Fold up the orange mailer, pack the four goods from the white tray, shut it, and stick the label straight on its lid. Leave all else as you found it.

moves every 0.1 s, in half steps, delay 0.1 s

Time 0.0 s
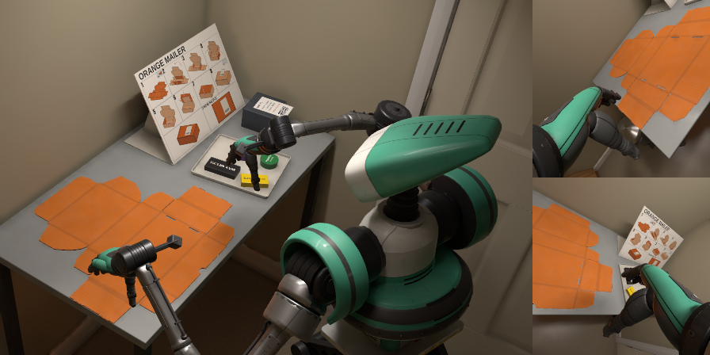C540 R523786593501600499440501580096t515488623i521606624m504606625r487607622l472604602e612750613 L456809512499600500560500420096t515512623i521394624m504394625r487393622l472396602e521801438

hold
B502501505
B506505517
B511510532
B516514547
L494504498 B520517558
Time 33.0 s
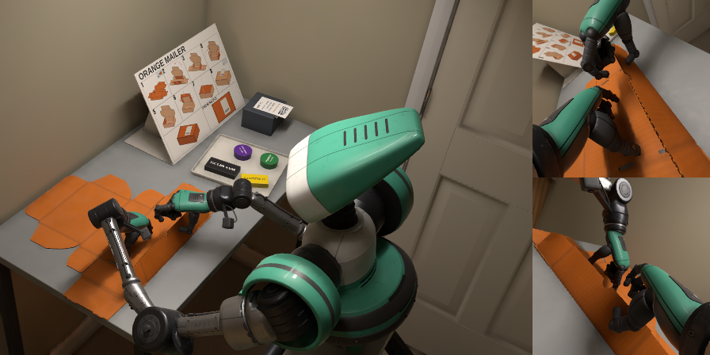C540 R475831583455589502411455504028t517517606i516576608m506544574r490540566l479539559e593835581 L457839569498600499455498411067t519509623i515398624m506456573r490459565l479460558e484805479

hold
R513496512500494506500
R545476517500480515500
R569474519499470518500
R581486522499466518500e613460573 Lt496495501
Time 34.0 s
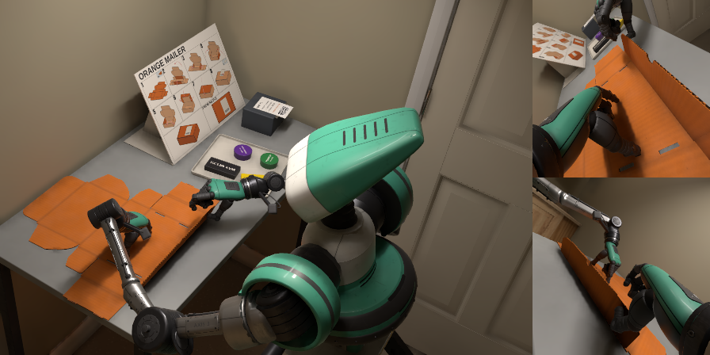C540 R500828596439576479428435474027t515518606i516576608m506544574r490540566l479539559e626820603 L456839569498600499455499411067t519509623i514399624m506456573r490459565l479460558e484805479

R483506531496462505500t501499500
R454494516499460502500
R438490499500462500500t501500500
R435490480501464498500
R440492461501464498500
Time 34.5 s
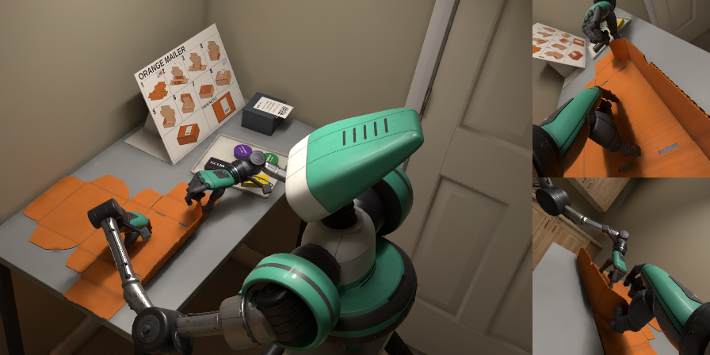C540 R490827598448574457443433453028t516517606i516576608m506544574r490540566l479539559e604821609 L456839569498600499455499411067t519510623i514399624m506456573r490459565l479460558e484805478

R452496447501468498500
R470504436500478500500
R488510430500486500500
R508514432500492500500
R517516445e525508492
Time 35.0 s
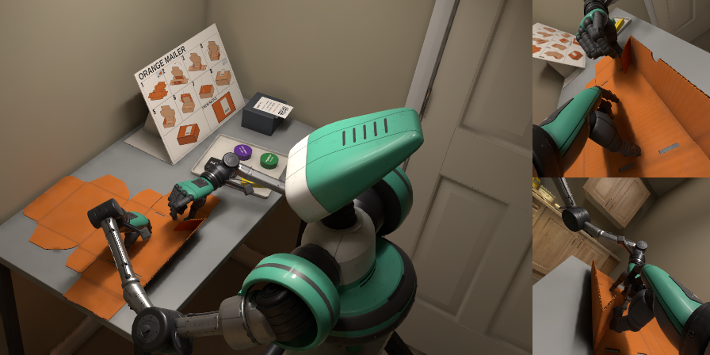C540 R485827580458574448454433442027t516518606i516576608m506544574r490540566l479539559e593823607 L456839569498600499455499411067t519510623i514399624m506456573r490459565l479460558e484805479

R510512472e519504497
R495500505
R476490541499506498500
R473482567501514496500
R486482579508518494500
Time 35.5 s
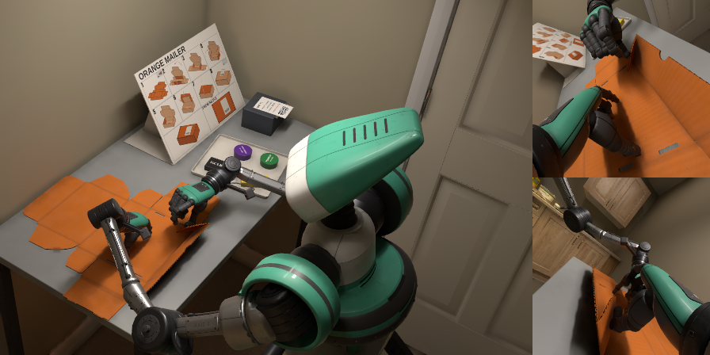C540 R484826584456575450450434444027t516518606i516576608m506544574r490540566l479539559e593821609 L456839569498600499455499411067t519509623i514399624m506456573r490459565l479460558e484805479

R499488581511520489500
R498492582513522483500
R492498581516524480500
R485500577516526480500
R476508572514526479500
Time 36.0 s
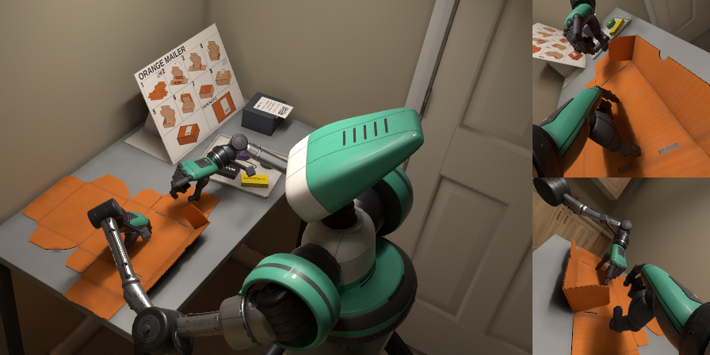C540 R483824606460586470430450449027t516518606i516576608m506544574r490540566l479539559e595813617 L456839569498600499455499411067t519509623i514399624m506456573r490459565l479460558e484805479

R460520564515524477500
R445530555513524477500
R438536551513524477500
R434540550513524477500
R433540548513524477500
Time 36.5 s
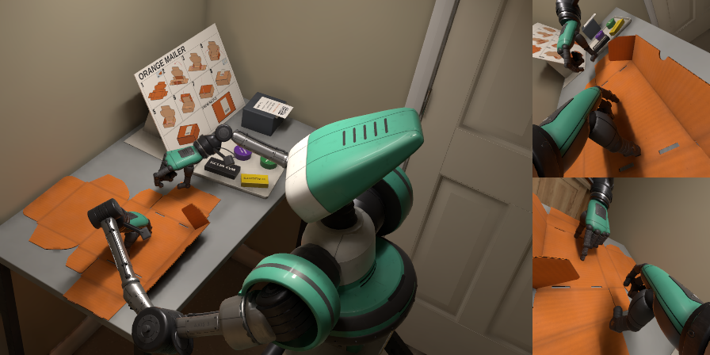C540 R471832623475596488411473463027t516518606i516576608m506544574r490540566l479539559e581806620 L456839569498600499455499411067t519509623i514399624m506456573r490459565l479460558e484805479

R440540544512520478500
R456540531509514484500
R472540517505510491500
R486540506
R493532502
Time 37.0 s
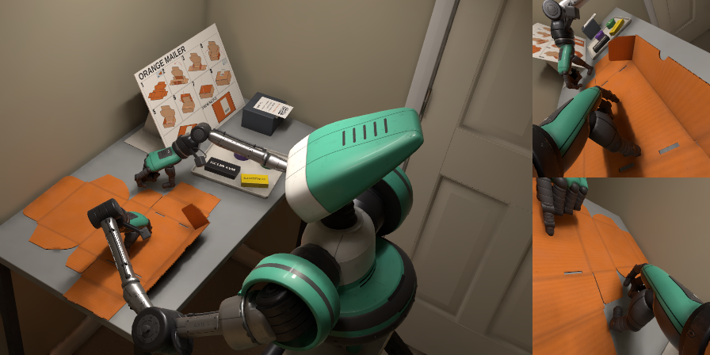C540 R463842630487599496405486472027t516518606i516576608m506544574r490540566l479539559e569803617 L456839569498600499455499411067t519509623i514399624m506456573r490459565l479460558e484805479

R496520501
hold
hold
R489508495
R484506489500498500500
R481506486t500499500
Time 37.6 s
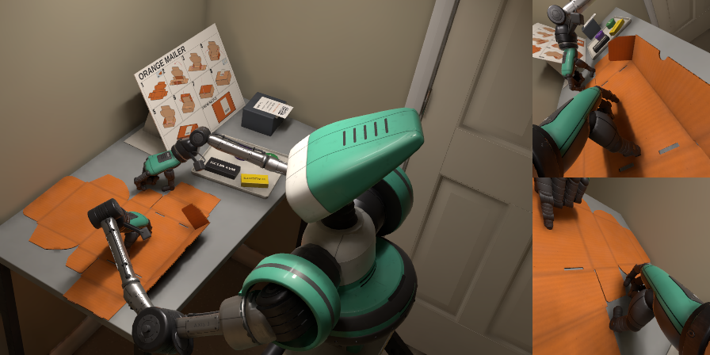C540 R462843630487599496405486472027t516518606i516576608m506544574r490540566l479539559e568804616 L456839569498600499455499411067t519510623i514399624m506456573r490459565l479460558e484805479

R482506489500498500500
R487502494
R491502495
Rt500501500
R492502498
